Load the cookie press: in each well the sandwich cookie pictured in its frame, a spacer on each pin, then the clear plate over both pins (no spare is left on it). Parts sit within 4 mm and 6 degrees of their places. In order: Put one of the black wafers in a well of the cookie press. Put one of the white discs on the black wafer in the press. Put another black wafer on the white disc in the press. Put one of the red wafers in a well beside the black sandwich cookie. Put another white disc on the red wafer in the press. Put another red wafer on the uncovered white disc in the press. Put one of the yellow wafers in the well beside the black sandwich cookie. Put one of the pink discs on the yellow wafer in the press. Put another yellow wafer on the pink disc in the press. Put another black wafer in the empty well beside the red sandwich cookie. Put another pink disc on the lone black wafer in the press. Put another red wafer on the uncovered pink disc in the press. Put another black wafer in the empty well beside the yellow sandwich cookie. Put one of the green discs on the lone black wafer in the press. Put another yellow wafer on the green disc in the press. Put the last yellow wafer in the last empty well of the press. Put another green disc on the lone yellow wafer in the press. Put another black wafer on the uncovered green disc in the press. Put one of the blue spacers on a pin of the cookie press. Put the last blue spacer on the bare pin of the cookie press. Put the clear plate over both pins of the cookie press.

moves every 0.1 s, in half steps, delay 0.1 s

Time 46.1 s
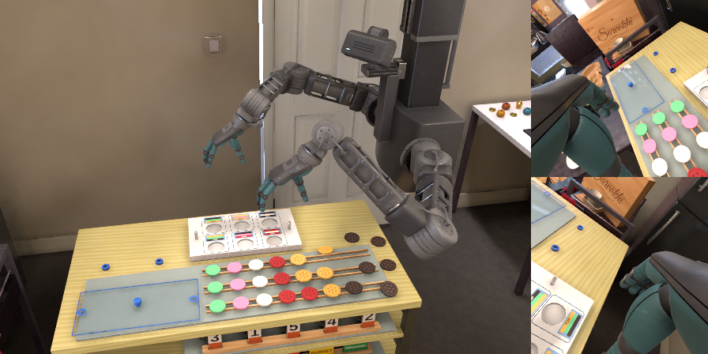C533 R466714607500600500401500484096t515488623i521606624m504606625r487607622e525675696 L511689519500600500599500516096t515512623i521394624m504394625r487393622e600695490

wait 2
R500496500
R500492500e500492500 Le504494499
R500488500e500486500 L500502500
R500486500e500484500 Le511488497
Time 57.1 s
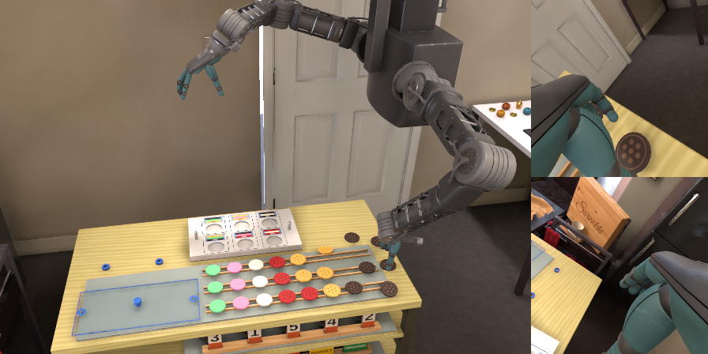C533 R451652605500600500401500484096t515488623i521606624m504606625r487607622e510613693 L596764548500600500472500404048t515498624i515414621m506457575r490460566e619643485

Lt500495493i500503493
L499502499t500498494
L497504500t500499499i500501500
L497506500t500494498i501504500m500500497r500500498
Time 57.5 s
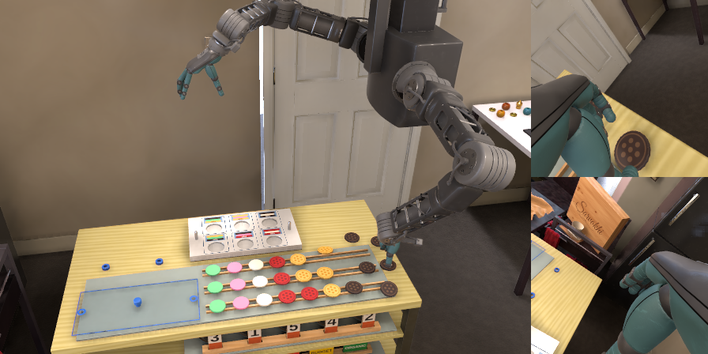C533 R451652605500600500401500484096t515488623i521606624m504606625r487607622e510613693 L596764547500600500472500404038t516490615i515418613m506457575r490460566e619644485

L499514499t500499499i500501499m500500499r500500499
L500522500t500497500i500503499m500500498r500500499
L501528501t500498500i500502499m500500497r500500497
L500530500t500498494i501503495m500500501r500500501
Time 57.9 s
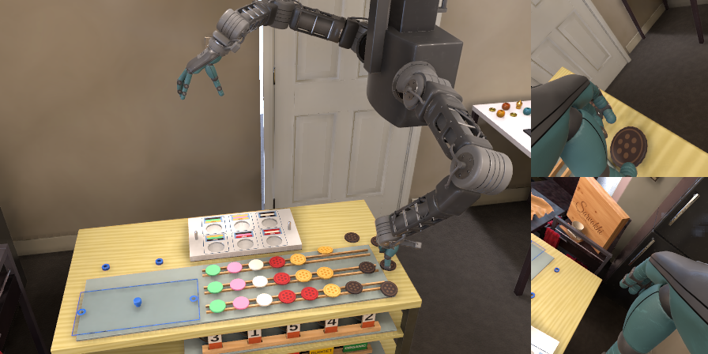C533 R451652605500600500401500484096t515488623i521606624m504606625r487607622e510613693 L596768547500600500472500404032t515486615i515422612m506457572r490460564e618648485

L500524500t501498492
L500518500i500501497
Lt500498497i500506500
Lt500497499i500502500
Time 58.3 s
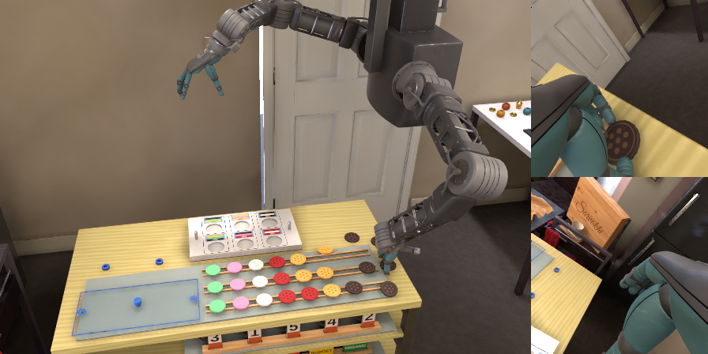C533 R451652605500600500401500484096t515488623i521606624m504606625r487607622e510613693 L596772547500600500472500404029t516484607i516424608m506457574r490460566e617651486

Lt500498500
Lt500497500i501503498m500500497r500500497
L500500500
Lm500500497r500500497
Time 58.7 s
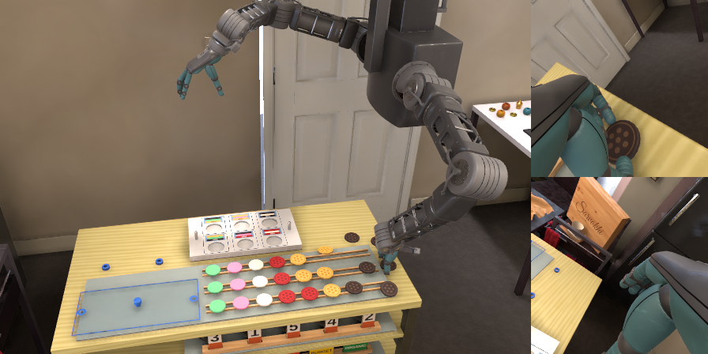C533 R451652605500600500401500484096t515488623i521606624m504606625r487607622e510613693 L596772547500600500472500404028t516483607i517424607m506457572r490460564e617651486

L500500500m500500497r500500497
hold
Lm500500497r500500497
hold
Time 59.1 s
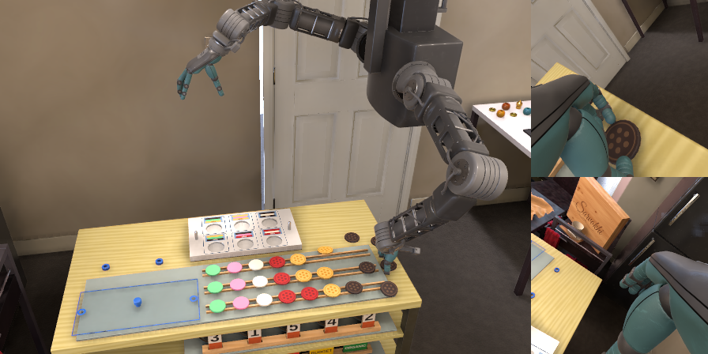C533 R451652605500600500401500484096t515488623i521606624m504606625r487607622e510613693 L596772547500600500472500404028t516483607i517425607m506457568r490460560e617650486

Lm500500497r500499498
L500498500
L500496500
L500492500t500496499i500505500m500499499r500499499
L500488500
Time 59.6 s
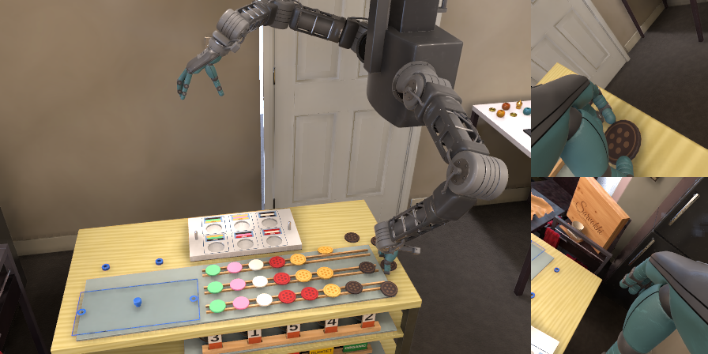C533 R451652605500600500401500484096t515488623i521606624m504606625r487607622e510613693 L596771547500600500472500404028t516483608i517425607m506457565r490459559e617650485

L500476500
L499462501
L489442506500496500500
L472430515500490500500
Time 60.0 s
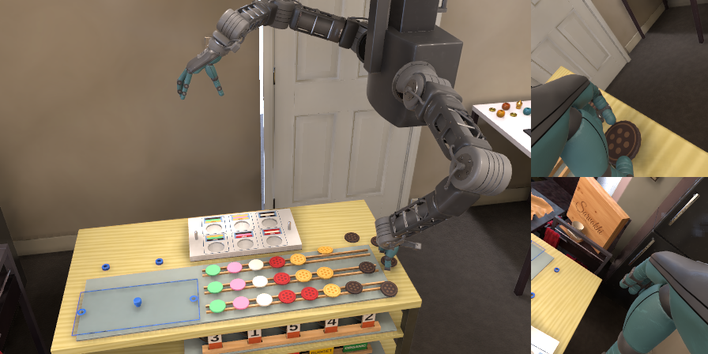C533 R451652605500600500401500484096t515488623i521606624m504606625r487607622e510613693 L595765548500600500473500404028t516483607i516425608m506456565r490458558e619644485

L444438529500484500500
L417458543500480500500
L403478551501478501500
L399492553501474501500
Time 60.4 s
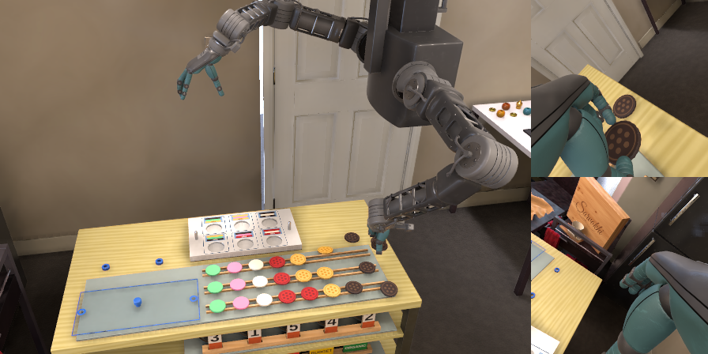C533 R451652605500600500401500484096t515488623i521606624m504606625r487607622e510613693 L582754554500600499484499401028t516483607i516425608m506456565r490458558e617644485

L399500553500472500500
L401500554500472500500
L401500554501470501500
L401500551501468501500
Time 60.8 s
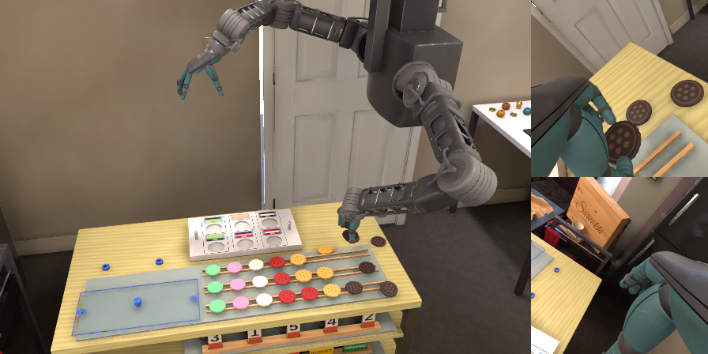C533 R451652605500600500401500484096t515488623i521606624m504606625r487607622e510613693 L561753565500600500504500400028t516483607i516425608m506456565r490458558e608658487

L399500553501468501500e444556521
L401498554500468500500
L401498554500468500500
L402500553500468500500
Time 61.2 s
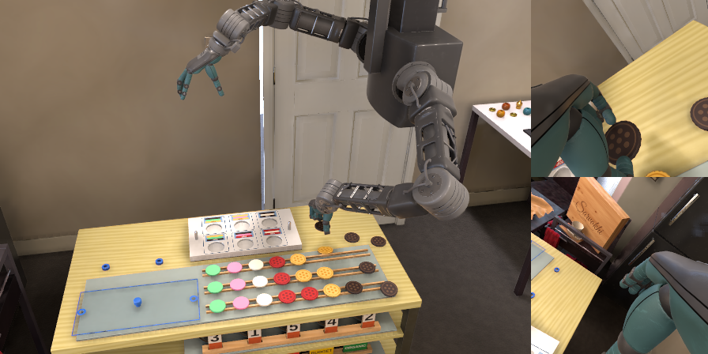C533 R451652605500600500401500484096t515488623i521606624m504606625r487607622e510613693 L543753575500600500524500403028t516483607i516425608m506456565r490458558e599667490

L402500553501470501500
L401500551500470503500
L401502551499472501500
L403508551500474500500
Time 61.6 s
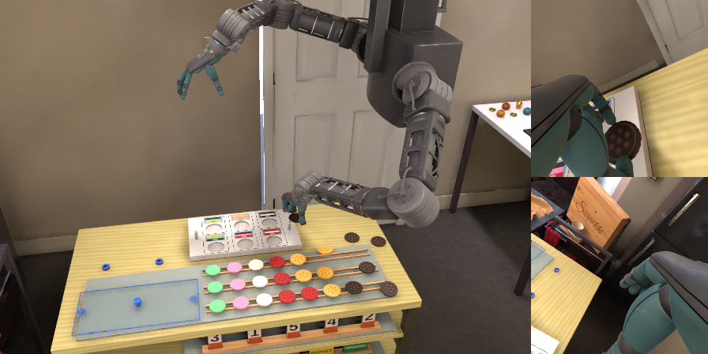C533 R451652605500600500401500484096t515488623i521606624m504606625r487607622e510613693 L519754587500600500547500412028t516483607i516425608m506456565r490458558e584682502

L417524545501476501500
L436542535500480503500
L465546519499486501500
L486540506500490500500
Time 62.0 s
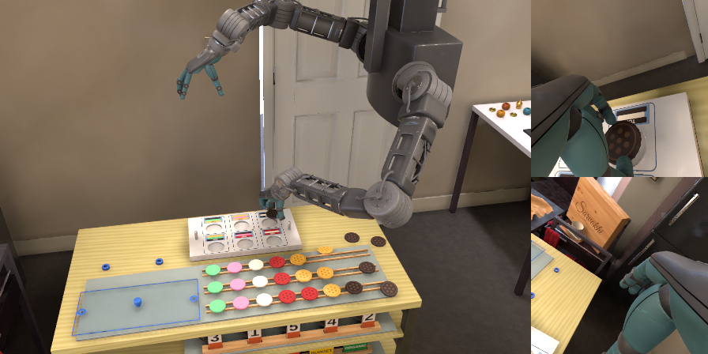C533 R451652605500600500401500484096t515488623i521606624m504606625r487607622e510613693 L504758596500600500559500420028t516483607i516425608m506456565r490458558e577689512

L499526499
hold
hold
hold
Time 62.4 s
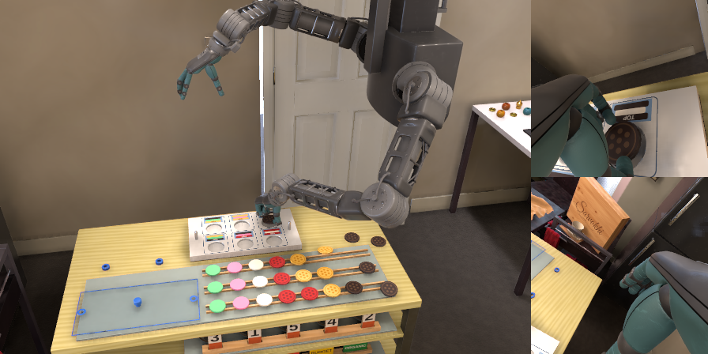C533 R451652605500600500401500484096t515488623i521606624m504606625r487607622e510613693 L502764597500600500563500422028t516483607i516425608m506456565r490458558e577691515

L501504499
L501508499
L501510499
L499510499t500497499i500504498
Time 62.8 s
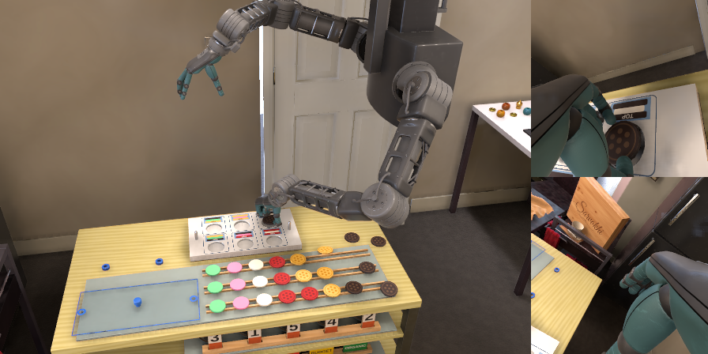C533 R451652605500600500401500484096t515488623i521606624m504606625r487607622e510613693 L503765596500600500563500422028t516483607i516425608m506456565r490458558e577692515

Lt500499500i500501500
L500504500t500501500i500499500
Lt499504501i499497500
Lt499506504i499494502
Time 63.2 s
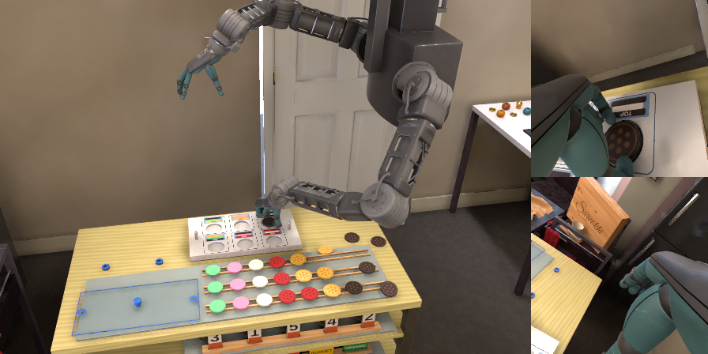C533 R451652605500600500401500484096t515488623i521606624m504606625r487607622e510613693 L502766596500600500563500422030t516484608i516424608m506456565r490458558e577692515

Lt499504504i499494504m500501504r500501504
L500498500m500500506r500501505
L500484500i500499502m500500506r500501506
L500468500m500500505r500501504
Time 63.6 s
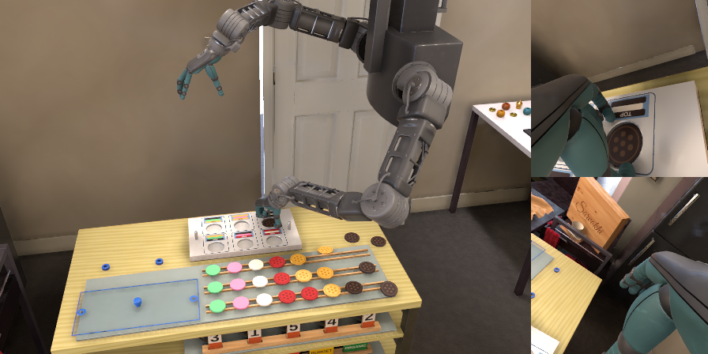C533 R451652605500600500401500484096t515488623i521606624m504606625r487607622e510613693 L503765596500600500563500422036t515488612i515418612m506456570r490459563e577692515

L497448500r500501503
L499436499t500499499m500500502
L500442500m500500501r500500501
L500458500m500500501
